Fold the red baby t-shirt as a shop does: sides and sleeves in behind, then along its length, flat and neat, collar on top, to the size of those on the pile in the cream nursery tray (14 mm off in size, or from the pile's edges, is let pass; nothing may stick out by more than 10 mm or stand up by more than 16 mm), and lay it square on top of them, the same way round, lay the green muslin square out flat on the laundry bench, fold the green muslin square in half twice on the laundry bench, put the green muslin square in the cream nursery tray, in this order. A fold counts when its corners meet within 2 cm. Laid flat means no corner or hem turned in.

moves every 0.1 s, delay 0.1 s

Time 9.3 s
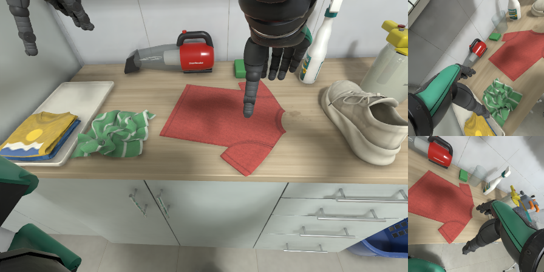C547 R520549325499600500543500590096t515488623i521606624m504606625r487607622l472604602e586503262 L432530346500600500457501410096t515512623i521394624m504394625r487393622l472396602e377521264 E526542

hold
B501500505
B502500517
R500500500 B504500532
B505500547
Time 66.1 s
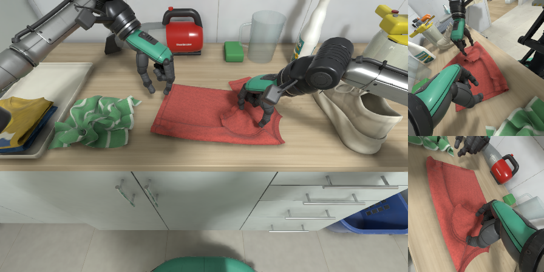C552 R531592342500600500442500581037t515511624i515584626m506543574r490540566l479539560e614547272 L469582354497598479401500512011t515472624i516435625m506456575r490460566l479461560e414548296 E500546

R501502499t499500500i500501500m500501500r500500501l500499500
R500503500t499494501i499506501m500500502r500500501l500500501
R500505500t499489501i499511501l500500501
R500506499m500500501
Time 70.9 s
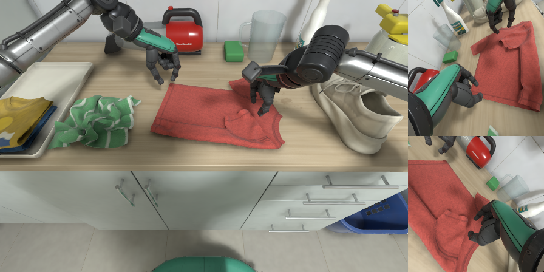C553 R534588348500600499478501598015t515525624i516568625m506544573r490540565l479539559e611547275 L473584368501600491412497453009t515471624i515436625m506456574r490460566l478461560e408549293 E500546

R500497540501504500500t500499500i500500501r500500501 L502502507503488500500t501495499i501504499m500500499r500500499l500500499
R500497540501504500500t500502500i500499500m500500501 L502502507503488501500t500501501i500499501m500500501r500500501l500501500
R500497539501503500500t500505499i500496499 L502502507503487501500r499500500
R500498537501503500500t501512498i501490498m500500498r500500498l500500498 L502502506503488501500t500503501
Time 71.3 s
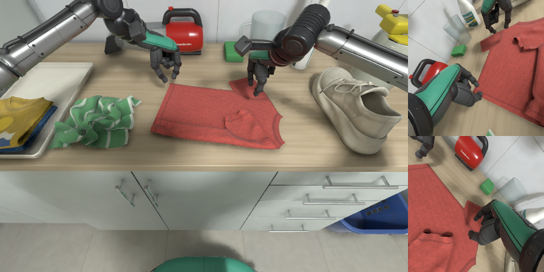C553 R534587365500600499483501599015t515525624i515568625m506543574r490540566l479539559e603548284 L474585371502600495422498438005t515468624i516438625m506457574r490460566l479461559e407549292 E500546

R500498533501504500500t500501500i500499500m500501500r500501500l501500500e481496516 L501502506503488501500t500501500
R501498529501504499500t501510498i501490498m500500499r500500498l500500499 L502502506502488501500l500499500
R501499524501503499500t499497501i499502501m500500501r500500501l500500501 L502502506502489501500r501500500
R501500519501503500500t500504499i500496499 L502503505502489501500
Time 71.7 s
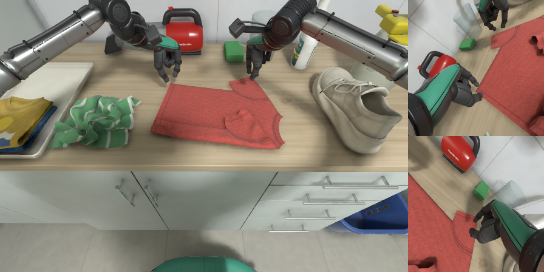C552 R534586379500600499488501599003t516533623i516561624m506544573r490540565l479539559e595547291 L474586375501600499435500424008t515469624i516437626m506456575r489460566l478461559e407549291 E500546

R501500514t501514495i502486495m500500498r500500498l500501498 L501504505501489500500
R501501510t500501500i500499500m500500501r500500501l501500500 L501505505500490500500
R502503508t501508498i501493498m500500499r500500498l501500499 L501505504500491500500
R502505507t499490503i498510503m500500502r500500502l500500502 L501505504500491500500
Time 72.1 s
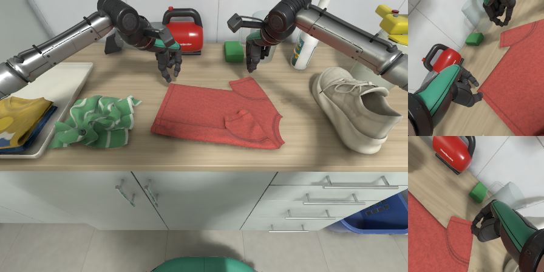C552 R535587385500600500490500600000t516539622i517555623m506543573r490540565l479539558e590547294 L475588377500600500447500415007t515469624i516437626m506456575r490460566l478461559e408550292 E500546

R501506506l500500501 L501505504500491500500
R500507505t499491503 L501505503500492500500
R501507503 L501505503500493500500
R501507502 L500505503500493500500
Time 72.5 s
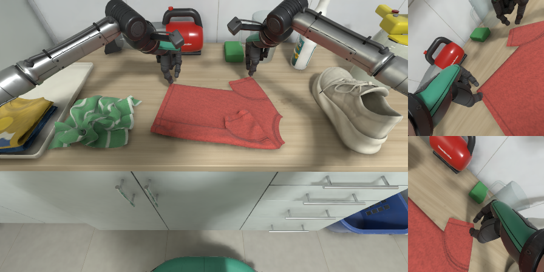C552 R535590388500600500490500600007t515531624i515562625m507544574r490540566l479539559e588548294 L475590379501600500459500409007t515469624i516437626m506456575r490460566l478461559e409551293 E500546

R500506502 L500504502500493501500
R500505501 L501504501500494501500e502498502
hold
L500500500
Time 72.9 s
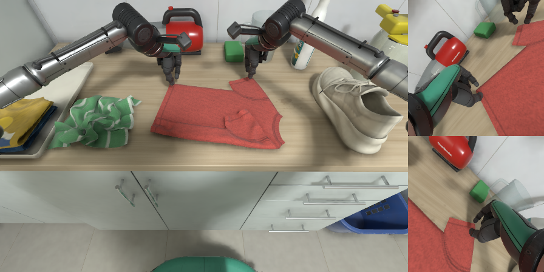C553 R535592388500600500491500600008t515530625i515563625m507544574r490540566l479539559e588549294 L475592379500600500468500405007t515469624i516437626m506456575r490460566l478461559e411551293 E500546

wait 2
R500500500
hold
R500501500 L500501500
R500503499 L500503500
R500506499 L500506499
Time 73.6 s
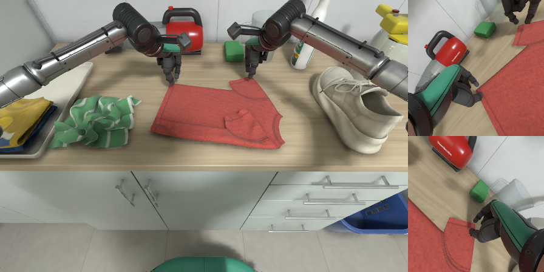C553 R535593388500600500491500600008t515530625i515563625m507544574r490540566l479539559e588549294 L475593380500600500468500405007t515469624i516437626m506456575r490460566l478461559e411550293 E500546

R500507499 L500507499
R499508499 L499507500
R499508499 L499508500
R500507500 L499508499
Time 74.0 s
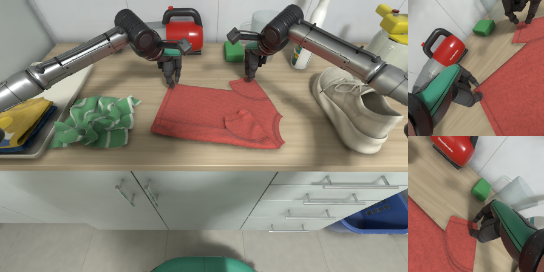C553 R535596388500600500491500600008t515530625i515563625m507544574r490540566l479539559e587550294 L475596379500600500467500405007t515469624i516437626m506456575r490460566l478461559e411552293 E500546

R500506500 L500506499
R500505499 L500504499
hold
hold
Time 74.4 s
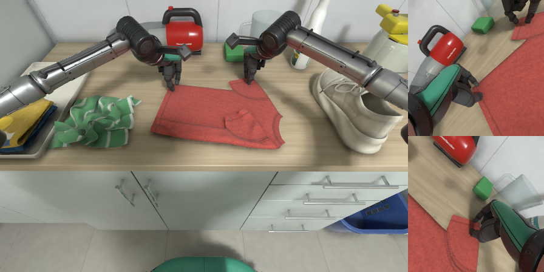C553 R535598388500600500491500600007t515530625i515563625m507544574r490540566l479539559e587551294 L475598379500600500467500405007t515469624i516437626m506456575r490460566l478461559e411553293 E500546

Ri500500501
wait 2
L500501500i499501499
hold
Rt501500500
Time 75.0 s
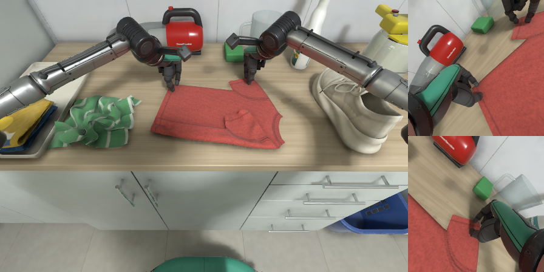C552 R535598388500600500491500600007t515531625i515562626m507544574r490540566l479539559e587551294 L475599379500600500467500405007t515469624i515438625m506456575r490460566l478461559e411553293 E500546

Ri500501500 L500501501m500500499
Rt501500499 Lt500497500i500502500
Lt501492498i501507498m500500497r500500498l501500498
Rt500504499i500496499 L500501500t502481494i503517494m500500497r500500497
R501502498t501511498i502489497m500500498r500500498l500500499 L499501499t503472488i505526488m500500497l501500497
R501502497t502523492i504477491m500500497r500500497l500500497 L499500498t504468483i506529483m500500497r500500497
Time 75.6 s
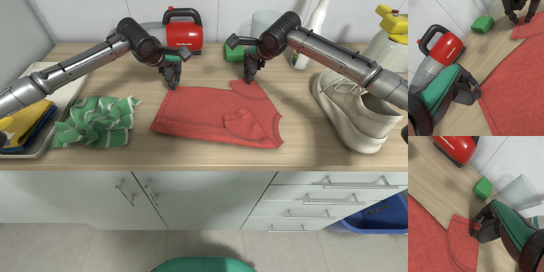C553 R535598388500600500491500600005t515532624i515561625m507544574r490540566l479539559e587551294 L475599379500600500467500405000t516461622i517446623m506456572r491460564l479461558e411553293 E500546

R500501497t504533484i507468482m500500497l501500497 L499500498t505467481i507530482m500500497r500500497l500500498
R500500497t505534481i507469480m500500497r500500497 L499500498t505466480i507531481m500500497l500500498
Rt505533481i507469480m500500497r500500497l501501498 L499500498t505465480i507532480m500500497r500500497l500500498
R500500498m500500497l501500498 L499500497m500500497l500499498
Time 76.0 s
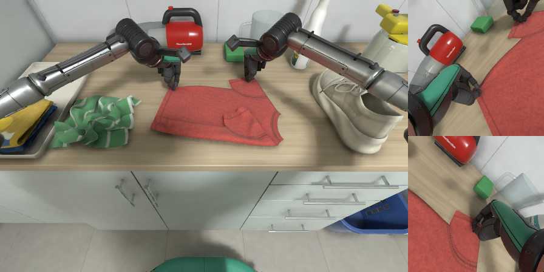C553 R535599387500600500491500600000t513544620i518549621m507544571r490540563l479539556e588551293 L474599378500600500467500405000t516460622i517446623m506456568r491460561l479461555e410553292 E500546

R500499498t508530483i506472482m500500497r500500497l500500498 L499500497t505464479i507533479m500500497r499500497l500499498
R500499498i505477484m500500497r500500497l500500498 Lm500500497l500499498
Rt510520488i503486491m500500497l500500498 Li507534479m500500497r500499498l500499498
Rt505485508i496520510m500499507r500500506l500500506 Lt505464479m500499498
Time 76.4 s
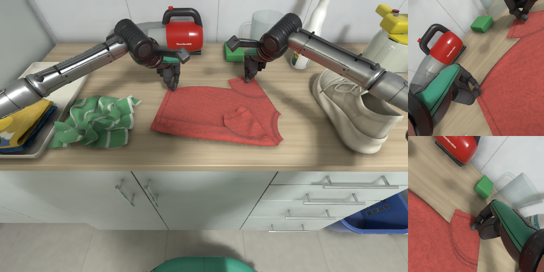C553 R535598386500600500491500600000t510553616i520537615m507544567r490540559l479540554e589552293 L474599377500600500468500405000t516460622i517446623m506456565r490460558l479459553e409553291 E500546

Rt505488508i496517510 Lm500499498l500499499
Rt505488507i497514508 Lt505463478i507534478r500499499l500499499
Ri498510506
Rt507493504i499506503 Lr499499499
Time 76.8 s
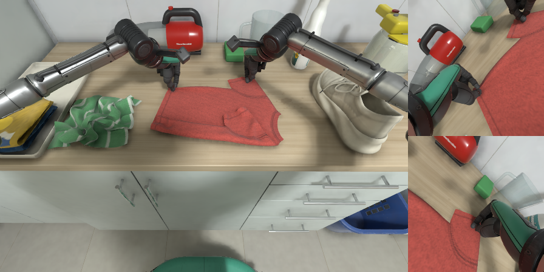C553 R535598386500600500491500600000t508550620i518544622m507543574r490540565l479539560e589552293 L474599377500600500468500405000t516460623i517446623m507455563r490459557l478458551e409553291 E500546

Rt507496504i499505502 Lr499498499
Ri499503502
R500498499i499504502 L500499499
R500496499t508498502 L500496499
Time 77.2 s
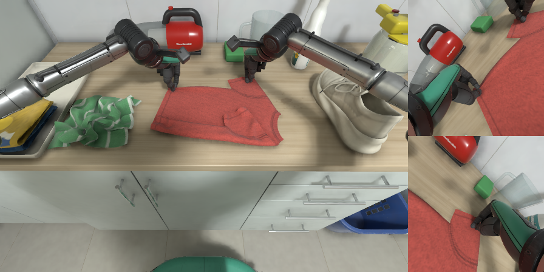C553 R535598386500600500491500600000t507549622i518545623m507544575r490540566l479539560e589552293 L474599377500600500467500405000t516460623i517446623m507455562r490457556l478458551e409553291 E500546

R500494499t509509498i501493497m500499498l500500499e502494500 L499494499
R500493498t511525489i505477487m500499497r500500498l500500497 L499493498
R500494498t513539477i508466474m500499497r500500497 L500493498
R499494498t513539476i508467474m500500497l501500497 L500494498
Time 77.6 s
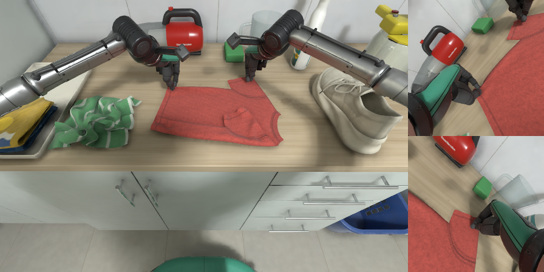C552 R535596385500600500491500600000t507551622i519540622m506545574r490540565l479539558e590550293 L474597377500600500468500405000t516460623i517446623m507455562r490457556l478458551e408553291 E500546

Rt508492503i498513505m500500497r500500497l501501498 L500496499
Rt512523485i503488491m500500497r500500497l500500498
Rt513524484i503488491m500500497l500500498
Rt512524484i504483488m500500497r500500497l500500498
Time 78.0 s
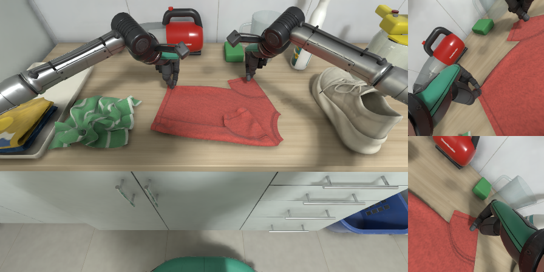C552 R535595385500600500491500600000t507557619i520532617m506548572r491540561l479540555e590550293 L474596377500600500468500405000t516460623i517446623m507455562r490457556l478458551e408552291 E500546

R500499500t511519486i504489491m500500499
R500499501t508507495i501501500m500498500r499500501l500500501
R500499502t506489504i499517509m500496503r499501504l501499503
R500498502t502473507i497531512m500497502r500500504l500499506
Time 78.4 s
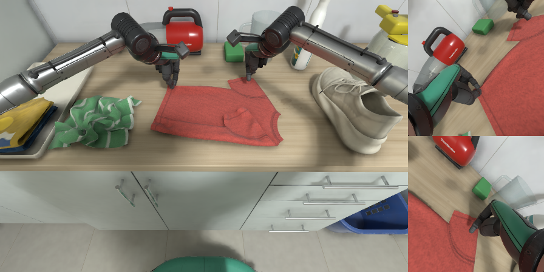C552 R535595386500600500491500600000t509560615i521529615m506549571r490540560l479540554e590550293 L474596377500600500468500405000t516460623i517446623m507455562r490457556l478458551e408552291 E500546

R500498502t504474507i498530511m500498501
R500499502t503477505i499526507m500497502r500500502l500500502
R500499502t504486503r500500502l500500501
R501498502t501493501i499506500
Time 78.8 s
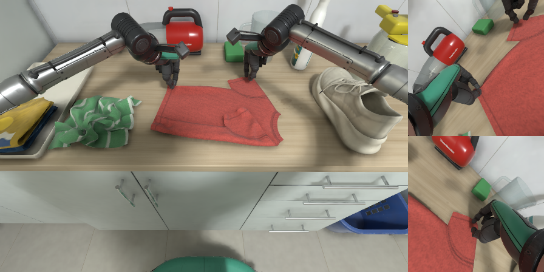C552 R535594387500600500491500600004t512533622i518561627m506544574r490540564l479539559e589549294 L474596377500600500467500405000t516460623i517446623m507455562r490457556l478458551e408552291 E500546

Rt501495501i498504500r500500502
R500499502
R500499502t501497501i498504500
R500499502i499502499
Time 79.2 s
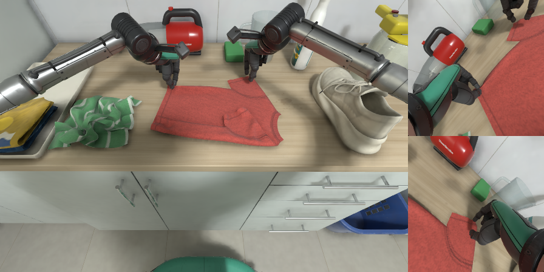C552 R535594388500600500491500600012t513527623i517566627m506543575r490540566l478539560e588549294 L474596377500600500467500405000t516460623i517446623m507455562r490457556l478458551e408552291 E500546

R500499502t501498500i499503499
R500498502t501498500i499503499
hold
hold
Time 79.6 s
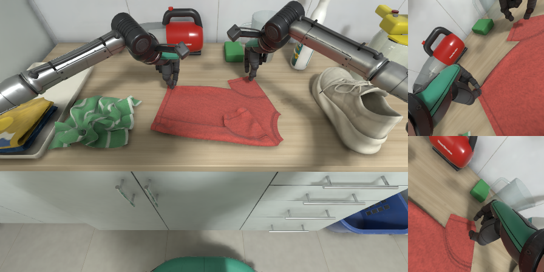C552 R535593388500600500491500600016t514525624i516569626m506543575r490540566l478539560e588549294 L474596377500600500467500405000t516460623i517446623m507455562r490457556l478458551e408552291 E500546

R500500500
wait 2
R500501499
R500503498
R501506498
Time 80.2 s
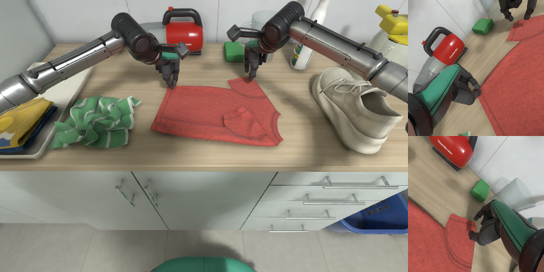C552 R535594388500600500491500600017t514524624i515570626m506543575r490540566l478539560e588549294 L474596377500600500467500405000t516460623i517446623m507455562r490457556l478458551e408552291 E500546

R501507498
R500506497
R500506497
R501506498
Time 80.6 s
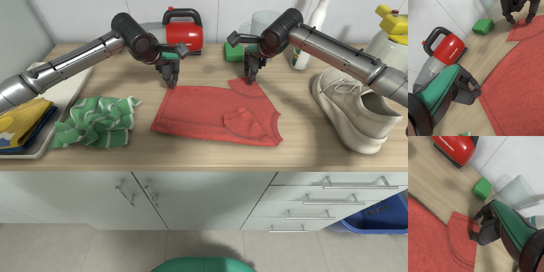C552 R535597387500600500490500600017t514524624i515570626m506543575r490540566l478539560e588550294 L474596377500600500467500405000t516460623i517446623m507455562r490457556l478458551e408552291 E500546

R501505498500499500500
Rt501500500i500499500
Rt501505499i501494499m500500498r500500499l501500499
Rt501511498i501488497m500500497r500500497l501500497
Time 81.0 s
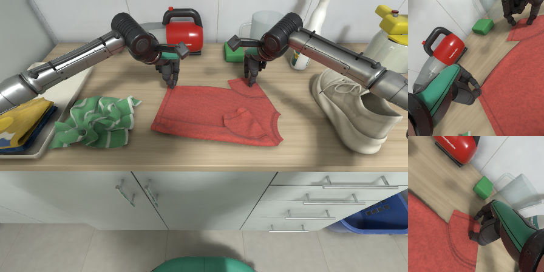C552 R536598387500600500490500599017t515524624i515570626m506543575r490540566l478539560e589551293 L474596377500600500467500405000t516460623i517446623m507455562r490457556l478458551e408552291 E500546

Rt501513497i501486496m500500497
Rt501509498m500500497r500500497l501500497
Rt500502500i500498500m500500497r500500497l501500497
Rt500497502i500503502m500500497r500500497
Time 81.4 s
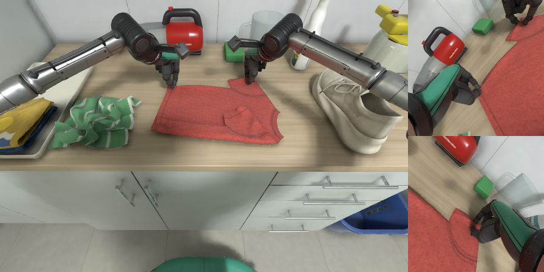C552 R536599387500600500490500599000t516536621i516557622m506543570r490540563l479539556e589551293 L474596377500600500467500405000t516460623i517446623m507455562r490457556l478458551e408552291 E500546

Ri499504502m500500497r500500497l500500498
Rt499497501m500500497r500501498l500501499
Ri499502501m500501499r499501500
R500500499t499497501i499503501m500500501l500500501
R501500498t500497501m500500502r500500503
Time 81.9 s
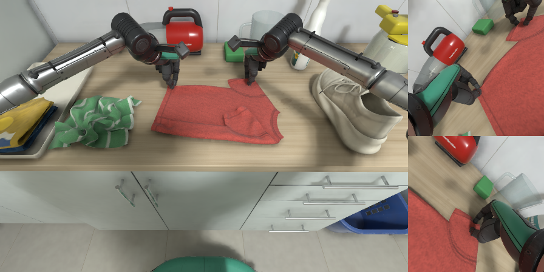C552 R536598387500600500490500599004t515533623i516561624m506544567r490540560l479540554e589551293 L474596377500600500467500405000t516460623i517446623m507455562r490457556l478458551e408552291 E500546

R501500498t500496501i500503501m500498505r500499504l500499505
R500501498t500498501m500500506r500500505
R500501497t500506499i501494499m500501504l500500503
Rt501514496i502486495m500501499r500501499l500501498
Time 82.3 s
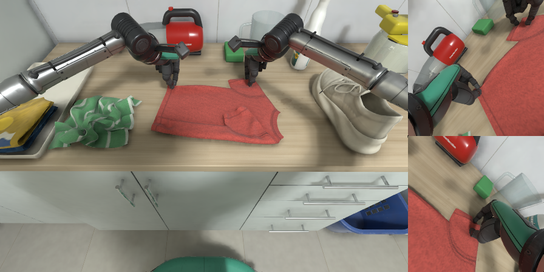C552 R536598386500600500490500599007t515531624i515564625m506542571r490540564l479539558e589551293 L474596377500600500467500405000t516460623i517446623m507455562r490457556l478458551e408552291 E500546

R500501498t502519494i503481493m500500497r500500497l501500497
R500501498m500500497r500500497l501501497
R500500498m500500497r500500497l501501498
R500500498m500500497r500500497l500501498
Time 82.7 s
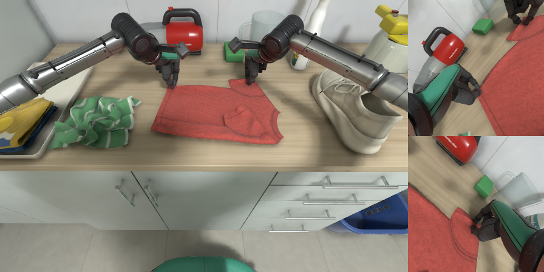C552 R536599385500600500490500599000t516539622i517555623m507543570r490540562l479539556e590551292 L474596377500600500467500405000t516460623i517446623m507455562r490457556l478458551e408552291 E500546

R500500498i502488495m500500497l500500498
R500500498m500500497r500500497l500500498
R501500498t501513495m500500497l500501498
R501501498m500500497r500501498l500501498
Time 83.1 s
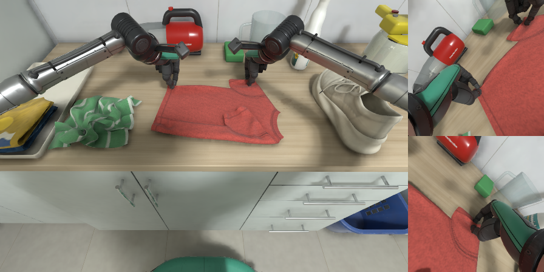C552 R536599384500600500490500599000t516540622i517556623m507544567r490540559l479540554e591551292 L474596377500600500467500405000t516460623i517446623m507455562r490457556l478458551e408552291 E500546

Ri501487495r500501498l500501498
R500500499m500501498
Rr499501499
Rm500501499
